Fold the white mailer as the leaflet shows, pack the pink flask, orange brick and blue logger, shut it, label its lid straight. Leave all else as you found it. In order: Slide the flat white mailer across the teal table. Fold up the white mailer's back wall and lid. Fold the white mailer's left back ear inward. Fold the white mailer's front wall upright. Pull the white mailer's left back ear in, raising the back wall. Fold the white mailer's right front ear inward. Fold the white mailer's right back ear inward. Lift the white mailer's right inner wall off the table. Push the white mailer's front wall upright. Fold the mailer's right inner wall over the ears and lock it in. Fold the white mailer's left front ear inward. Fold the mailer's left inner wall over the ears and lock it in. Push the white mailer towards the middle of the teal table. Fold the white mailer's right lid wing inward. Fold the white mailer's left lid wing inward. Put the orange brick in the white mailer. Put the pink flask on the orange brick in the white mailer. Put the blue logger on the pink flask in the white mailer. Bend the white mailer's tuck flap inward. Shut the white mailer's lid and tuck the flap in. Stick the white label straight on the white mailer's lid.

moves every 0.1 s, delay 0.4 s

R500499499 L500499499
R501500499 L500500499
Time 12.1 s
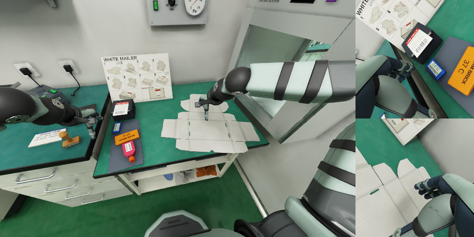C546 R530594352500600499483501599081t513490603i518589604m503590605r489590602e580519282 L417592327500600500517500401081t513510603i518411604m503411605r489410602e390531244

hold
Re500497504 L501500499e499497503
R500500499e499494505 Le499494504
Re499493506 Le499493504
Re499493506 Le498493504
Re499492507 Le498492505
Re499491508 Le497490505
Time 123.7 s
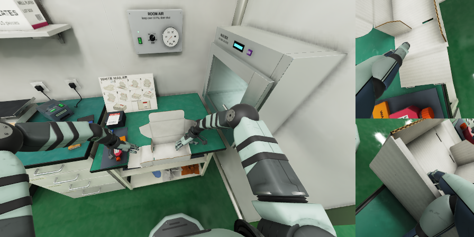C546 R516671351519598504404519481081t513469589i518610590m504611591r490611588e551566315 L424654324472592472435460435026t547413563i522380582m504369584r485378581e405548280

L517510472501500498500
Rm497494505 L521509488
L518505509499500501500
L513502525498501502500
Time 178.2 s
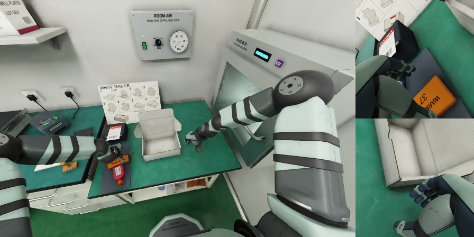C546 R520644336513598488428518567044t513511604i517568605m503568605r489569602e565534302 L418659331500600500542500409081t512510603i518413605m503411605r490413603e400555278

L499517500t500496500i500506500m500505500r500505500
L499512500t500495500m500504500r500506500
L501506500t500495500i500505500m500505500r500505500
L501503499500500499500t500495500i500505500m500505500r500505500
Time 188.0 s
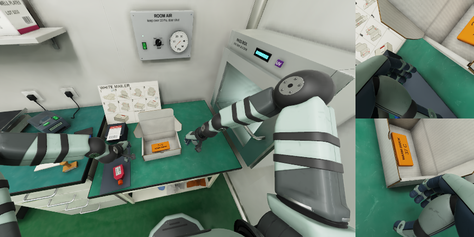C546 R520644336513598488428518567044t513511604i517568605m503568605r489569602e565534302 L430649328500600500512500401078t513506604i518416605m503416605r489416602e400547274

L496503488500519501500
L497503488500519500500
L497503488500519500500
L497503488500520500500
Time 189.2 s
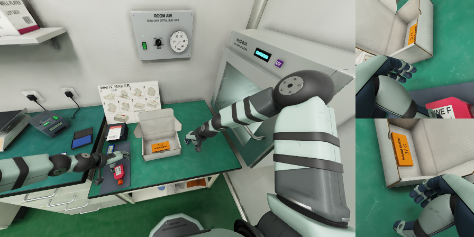C546 R520644336513598488428518567044t513511604i517568605m503568605r489569602e565534302 L425654313500600500434500425078t513506604i518416605m503416605r489416602e384552256

L492509495500513501500
L488514500500508501500
L489513502500505500500
L494507501
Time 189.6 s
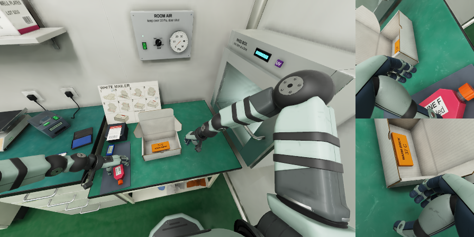C546 R520644336513598488428518567044t513511604i517568605m503568605r489569602e565534302 L423655309500600500416500446078t513506604i518416605m503416605r489416602e383553255

hold
hold
hold
hold
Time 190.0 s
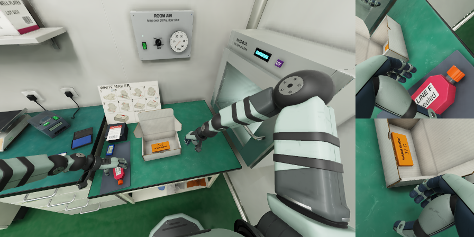C546 R520644336513598488428518567044t513511604i517568605m503568605r489569602e565534302 L418661309500600500410500457078t513506604i518416605m503416605r489416602e384556258

L502499499
hold
L502499500
hold
hold
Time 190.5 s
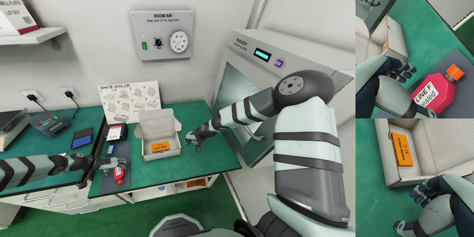C546 R520644336513598488428518567044t513511604i517568605m503568605r489569602e565534302 L418661309500600500410500456078t513506604i518416605m503416605r489416602e384556259

hold
L500502499t500496500i500504500m500503500r500503500
L500506499t500494500i500505500m500505500r500504500
L500511499i500505500r500504500
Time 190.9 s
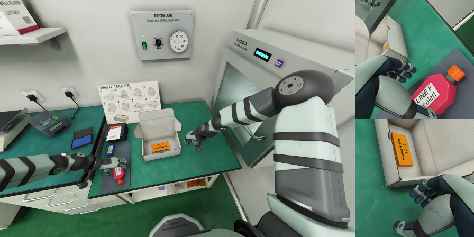C546 R520644336513598488428518567044t513511604i517568605m503568605r489569602e565534302 L419661309500600500410500456078t513506604i518416605m503416605r489416602e384556259

L500514500t500495500i500505500m500505500r500504500
L500514500t500494500i500505500m500505500r500504500
L500511500t500494500i500505500m500505500r500504500
L501506499t500494500i500505500m500505500r500504500
Lt500495500i500505500m500505500r500505500
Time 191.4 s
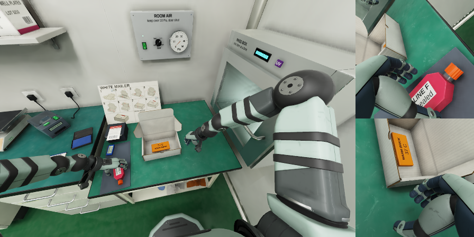C546 R520644336513598488428518567044t513511604i517568605m503568605r489569602e565534302 L418664309500600500410500456068t513501604i518421605m503420605r489419602e384558260

Lt500495500i500505500m500505500r500505500
Lt500495500i500505500m500505500r500505500
Lt499500500i500505500m500505500r500505500
Li500499500m500505500r500505500
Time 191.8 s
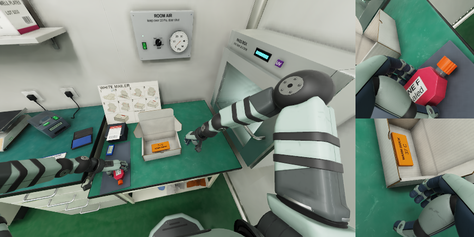C546 R520644336513598488428518567044t513511604i517568605m503568605r489569602e565534302 L418669309500600500410500456056t513494604i518427605m503426605r489424602e385562262

Lt500493500i500502500m500501500r500506500
Lt501485499i500505500m500501500
Lt501479497i500510499m500502499r500502500
L501497499m500504499r500503499
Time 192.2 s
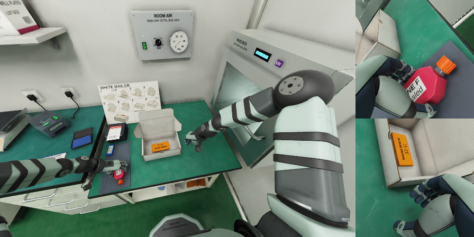C546 R520644336513598488428518567044t513511604i517568605m503568605r489569602e565534302 L418669309500600500410500456048t513492604i518431605m503431605r489430602e385562262

L501493499i499511498m500506498
L502486498m500506499
L506475496r501503500
L508468495i500510499
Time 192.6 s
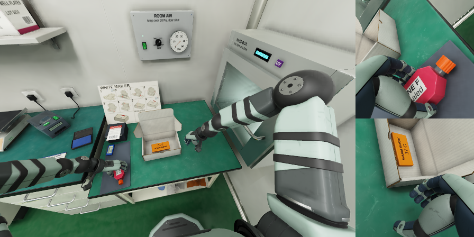C546 R520644336513598488428518567044t513511604i517568605m503568605r489569602e565534302 L418669309500600500410500456047t513490605i518432606m503431606r489432603e385562262

L506478496
L503491498
hold
hold
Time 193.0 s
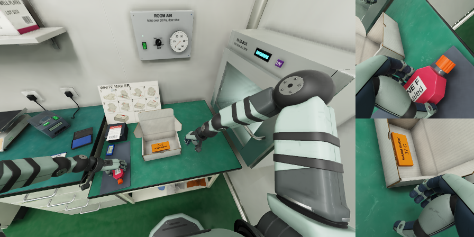C546 R520644336513598488428518567044t513511604i517568605m503568605r489569602e565534301 L419663308500600500410500456046t513490604i517432605m503432605r489432602e385557260

hold
L501498500500497500500e498503498
L502497502500494500500
L502496504500490500500
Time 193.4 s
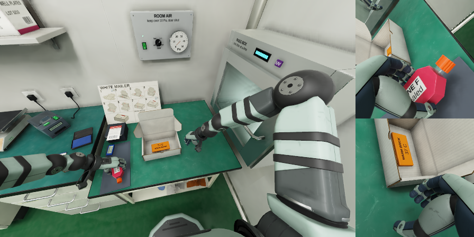C546 R520644336513598488428518567044t513511604i517568605m503568605r489569602e565534302 L421657308500600500410500456046t513490604i518432605m503432605r490432602e384553258

L503496507500486500500
L503495509500483500500
L503495509500482500500
L503495509501482500500
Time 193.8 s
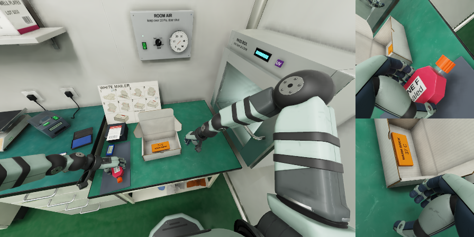C546 R520644336513598488428518567044t513511604i517568605m503568605r489569602e565534302 L421657308500600500412500452046t513490604i518432605m503432605r490432602e384554257

L503495509501481500500
L503494509500481500500t499482497m501505499
L503494509500482500500
L503495509500482500500
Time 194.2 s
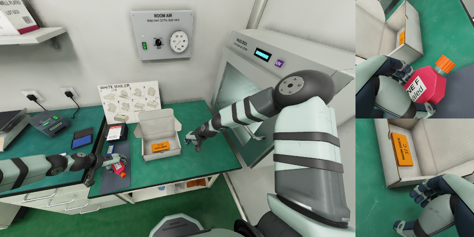C546 R520644336513598488428518567044t513511604i517568605m503568605r489569602e565534302 L422656312500600499426500433046t513490604i518432605m503432605r490432602e383554255

L504496508500482500500
L504495508500481500500e505499509
L503495509500481500500e506498510
L503494509501482500500
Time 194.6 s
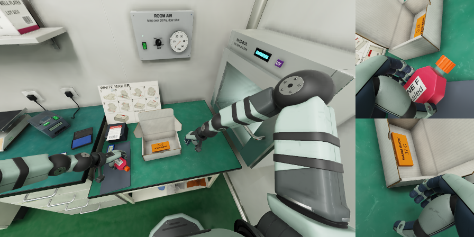C546 R520644336513598488428518567044t513511604i517568605m503568605r489569602e565534302 L422654317500600500447500415046t513490604i518432605m503432605r490432602e383553255

L503494509501482501500
L503495509500482501500
L504495509499482500500
L504495509500482500500
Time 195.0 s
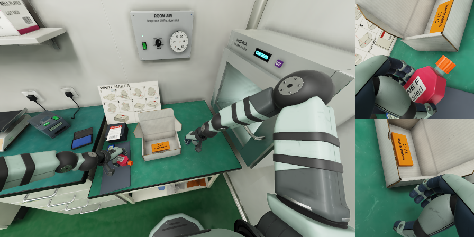C546 R520644336513598488428518567044t513511604i517568605m503568605r489569602e565534302 L423652321500600500473500404046t513490604i518432605m504432605r490432602e385553259

L506495509500482500500
L515495509500486500500
L525495510501490500500
L536497510500494500500
